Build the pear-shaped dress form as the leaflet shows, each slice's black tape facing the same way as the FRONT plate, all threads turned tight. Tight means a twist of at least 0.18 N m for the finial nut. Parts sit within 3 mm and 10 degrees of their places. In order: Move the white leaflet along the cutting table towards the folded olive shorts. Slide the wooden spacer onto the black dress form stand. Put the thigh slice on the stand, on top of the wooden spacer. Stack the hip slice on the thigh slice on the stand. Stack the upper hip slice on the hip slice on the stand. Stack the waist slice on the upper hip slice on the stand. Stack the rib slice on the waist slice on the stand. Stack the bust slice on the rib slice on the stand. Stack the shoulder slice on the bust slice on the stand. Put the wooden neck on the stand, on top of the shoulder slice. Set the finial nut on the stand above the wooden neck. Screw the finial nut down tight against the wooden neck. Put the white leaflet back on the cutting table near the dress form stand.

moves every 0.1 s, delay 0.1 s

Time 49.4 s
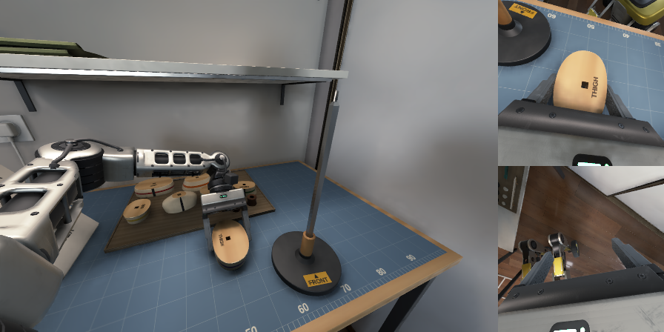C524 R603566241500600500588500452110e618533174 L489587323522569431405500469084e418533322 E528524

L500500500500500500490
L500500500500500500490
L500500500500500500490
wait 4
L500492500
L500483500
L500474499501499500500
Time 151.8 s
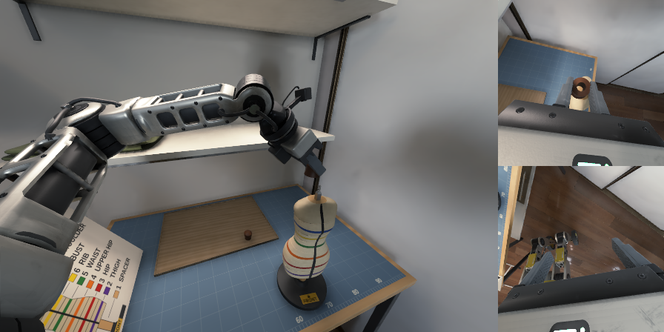C524 R603565241500600500588500452110e618533174 L540542336568570524533500406029e432517324 E528524

L506508495
L503509497
L501509499
L501509500
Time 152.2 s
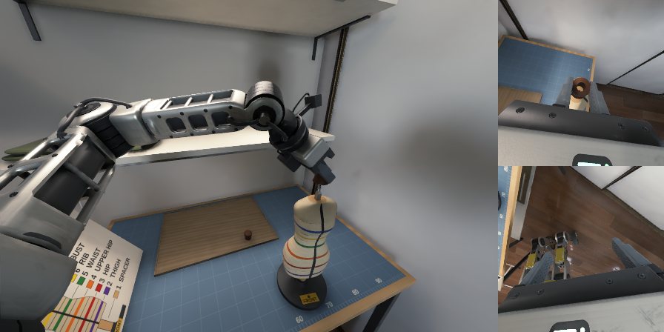C524 R603565241500600500588500452110e618533174 L543545334568570524533500406029e435518324 E528524

L500511501
L500513500
L500514500
L500514500
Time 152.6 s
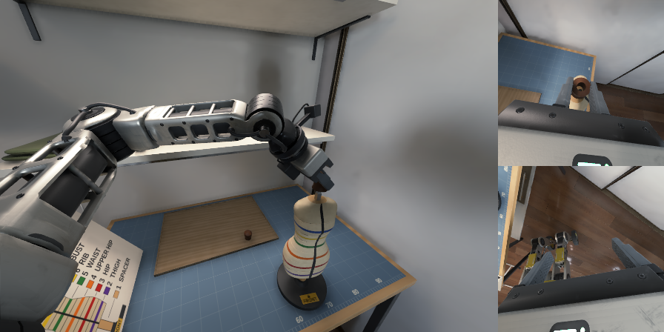C524 R603565241500600500588500452110e618533174 L543550334568570524533500406029e435520325 E528524

L499514500
L500517501499500501521
L501509501
hold
